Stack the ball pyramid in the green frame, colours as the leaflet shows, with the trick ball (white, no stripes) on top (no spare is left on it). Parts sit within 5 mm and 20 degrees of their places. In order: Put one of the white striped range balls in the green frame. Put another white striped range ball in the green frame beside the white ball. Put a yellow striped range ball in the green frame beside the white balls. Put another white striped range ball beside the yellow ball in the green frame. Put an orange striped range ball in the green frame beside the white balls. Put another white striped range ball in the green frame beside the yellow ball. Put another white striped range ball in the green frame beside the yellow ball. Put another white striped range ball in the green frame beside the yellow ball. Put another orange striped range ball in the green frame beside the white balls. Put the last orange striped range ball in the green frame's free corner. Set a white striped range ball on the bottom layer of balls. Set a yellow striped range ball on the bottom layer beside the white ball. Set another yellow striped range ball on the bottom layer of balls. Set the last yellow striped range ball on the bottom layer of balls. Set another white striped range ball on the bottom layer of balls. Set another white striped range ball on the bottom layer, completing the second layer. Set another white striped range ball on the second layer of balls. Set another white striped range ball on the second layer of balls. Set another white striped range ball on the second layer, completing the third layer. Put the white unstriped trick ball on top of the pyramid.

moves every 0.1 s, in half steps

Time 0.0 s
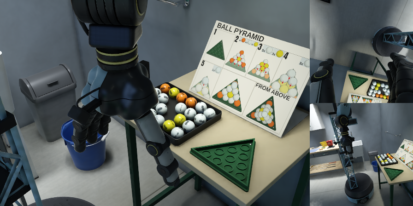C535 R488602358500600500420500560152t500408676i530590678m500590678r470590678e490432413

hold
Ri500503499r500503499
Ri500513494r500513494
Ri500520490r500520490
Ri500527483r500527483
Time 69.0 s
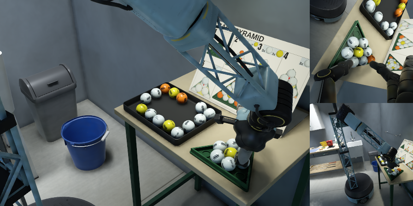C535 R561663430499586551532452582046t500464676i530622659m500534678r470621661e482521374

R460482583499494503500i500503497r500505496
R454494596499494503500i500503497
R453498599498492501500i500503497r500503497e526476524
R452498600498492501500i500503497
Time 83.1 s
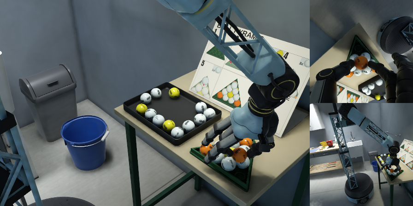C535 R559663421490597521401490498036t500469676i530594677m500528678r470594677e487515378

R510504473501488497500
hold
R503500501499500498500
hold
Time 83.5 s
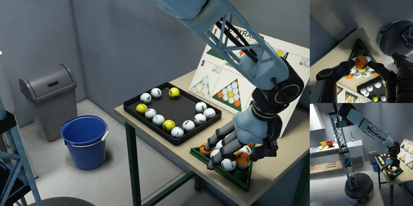C535 R560663419490597521401491495036t500469676i530594677m500528678r470594677e486517377

hold
R499512498
R501528497
R499538498
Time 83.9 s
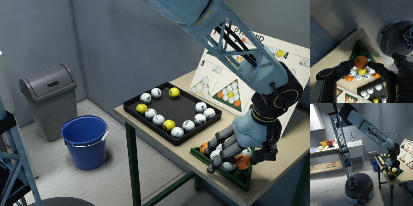C535 R560667419490597521401491495036t500469676i530594677m500528678r470594677e486519378

R500540500
R499534503
R499528503t500506499m500492498
R500518500t500502499m500497499
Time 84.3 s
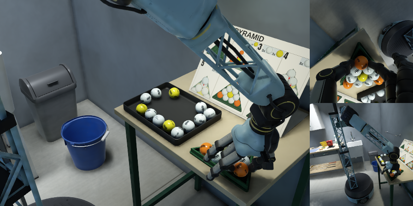C535 R560674419490597521401491495036t500469676i530594677m500529678r470594677e487525381

R499510498t500499500m500501500
hold
R498502501t500499500
Rt500499500m500501500
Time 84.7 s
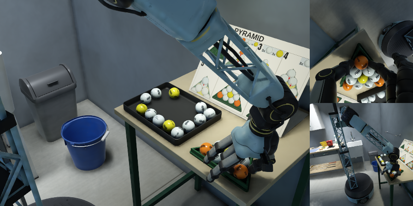C535 R560675419490597520401491495039t500468676i530594677m500530678r470594677e487526381

Rt500496500m500503500
hold
Ri500507497r500507497
R500496500i500517491m500502500r500517491
R500492500i500517490r500517491
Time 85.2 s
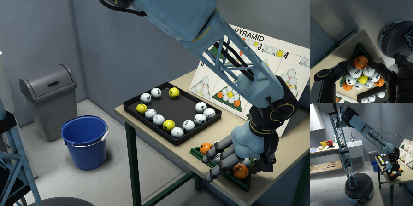C535 R560675419490597520401491495045t500464676i530602673m500533678r470602673e487526381

R498480504i500516490r500516490
R493464508i500514490r500513490e496468486
R485452518498500501500i500511491e498452485
R466452538498500504500r500508493e508442493
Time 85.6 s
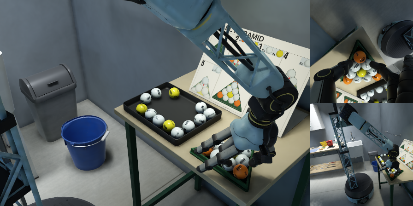C535 R558668421490598520401491495046t500464676i530620661m500534678r470619662e487519379

R451464559496500505500i500505496e517440506
R439480575494502506500e524452518
R433492580493502508500e529460530
R432498581493500508500e535468540
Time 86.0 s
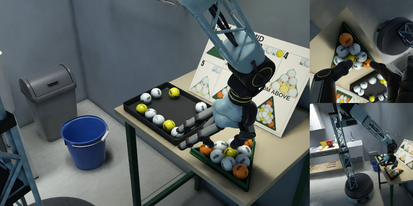C535 R548663433488598516401488496046t500464676i530624658m500534678r470624657e491508382

R433498580493502508500e535468544
R432500581493502508500e534474547
R432498581495500507500
R432500581495500507500
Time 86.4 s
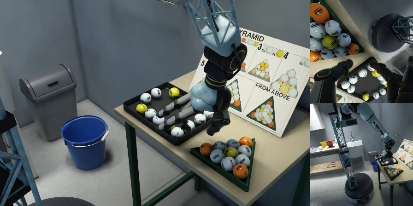C535 R531663452482598512402482498046t500464676i530625657m500534678r470624657e499502392

R433498580492502507500e539480567
R432500581493502508500
R432500581495500507500
R432500581495500507500e533494573
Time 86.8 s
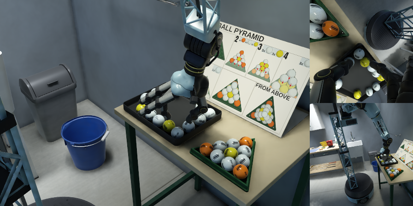C535 R518663467478597507402478501046t500464676i530625657m500534678r470624657e507498407

R432500581493500508500e531498574
R432500581493500508500e527504575
R436502577494500506500e523508572
R442506568494500506500
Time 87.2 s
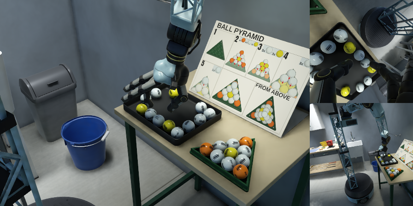C535 R502663486473596503404473502046t500464676i530625657m500534678r470624657e513498424

R454508552
R474504531499500503500
R487502514
hold
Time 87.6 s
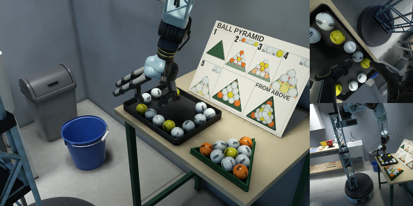C535 R495664494471596501404471503046t500464676i530625657m500534678r470624657e515500432

hold
hold
R502514499
R501530497
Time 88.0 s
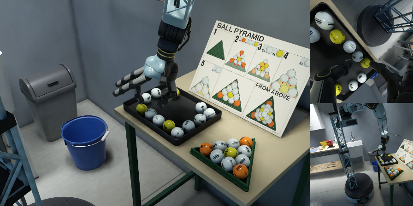C535 R495665494471596501404471503046t500464676i530625657m500534678r470624657e515501433

R501538497
R500538500e499538505
R500534500e497534499
R499528498t500502500m500499500e499528505
